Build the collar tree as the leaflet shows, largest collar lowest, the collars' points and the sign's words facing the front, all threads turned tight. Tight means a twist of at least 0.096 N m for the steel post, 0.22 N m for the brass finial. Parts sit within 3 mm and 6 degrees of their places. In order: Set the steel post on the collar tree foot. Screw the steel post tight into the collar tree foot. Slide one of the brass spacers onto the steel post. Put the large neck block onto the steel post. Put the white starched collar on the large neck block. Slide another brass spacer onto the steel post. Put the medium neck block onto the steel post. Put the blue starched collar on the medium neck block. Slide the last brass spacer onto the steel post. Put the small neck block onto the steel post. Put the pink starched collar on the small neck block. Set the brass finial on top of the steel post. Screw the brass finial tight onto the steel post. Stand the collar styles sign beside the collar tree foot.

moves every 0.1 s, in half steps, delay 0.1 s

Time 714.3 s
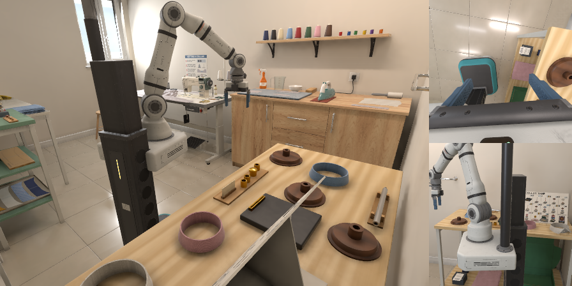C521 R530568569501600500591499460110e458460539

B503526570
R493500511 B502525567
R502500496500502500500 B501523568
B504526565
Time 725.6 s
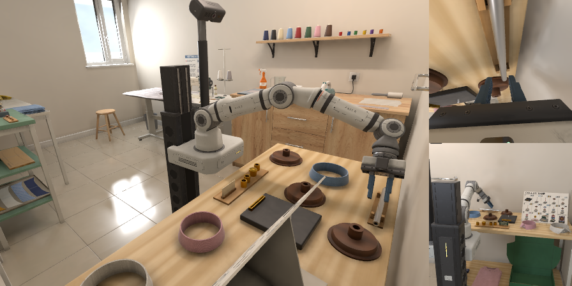C521 R627608403467576444576486436032e571542486

R506500497
hold
hold
hold
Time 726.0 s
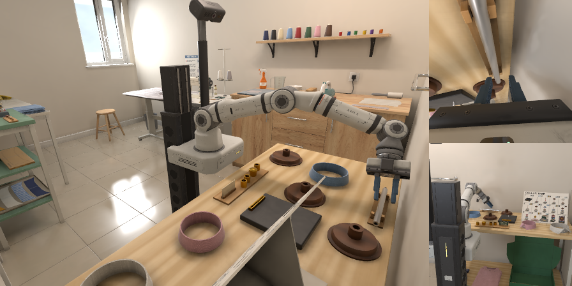C521 R630608402469575442576483437032e572545486

R496512502
R494526503
R494538503
R498540502
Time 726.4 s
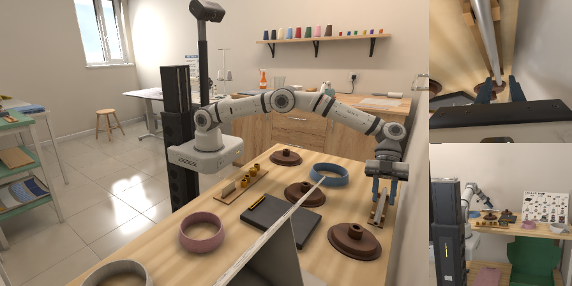C521 R630611403469575442576483437032e572545486

R500534502
R500522500
R500510500
hold
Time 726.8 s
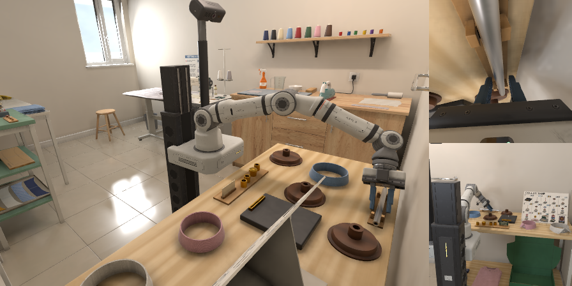C521 R630618403469575442576483437032e573548485

hold
R500500502500500500468
hold
hold
hold
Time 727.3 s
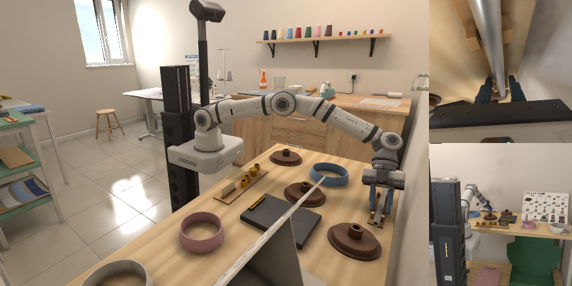C521 R629618403469575442576483437029e573548485

hold
hold
R498496500
R498476500
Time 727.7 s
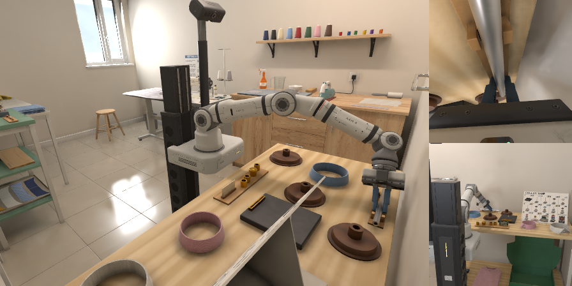C521 R630618403469575442576483437016e573548485

R498456498
R488444499504502496500
R474448499511504495500
R450448499523508490500
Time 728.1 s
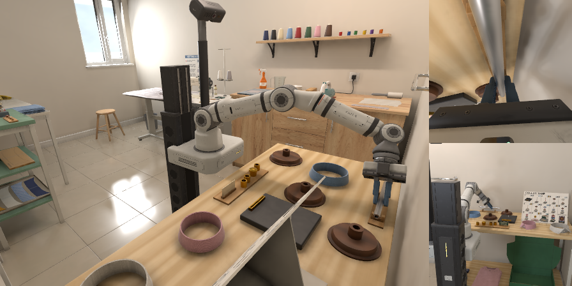C521 R628610403470577444575483436016e571544485

R428446497536512485500
R410448497549514475500
R402454498558516466500
R400460500561516458500
